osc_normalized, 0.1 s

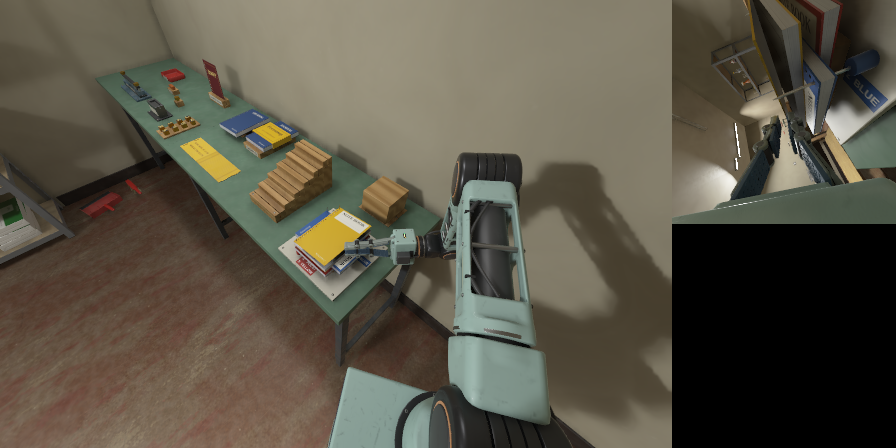R 438 235 109, -24 96 -12, -8 -14 -99, 13. Base. Head 16 50. Camera -6 156 759, 62 18 -77, 28 -96 0

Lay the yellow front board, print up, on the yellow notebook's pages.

[-0.004, -0.033, 0.052, 0.000, 0.000, 0.000, 0.81, 0.000, 0.000, 0.000, 0.000, 0.000]
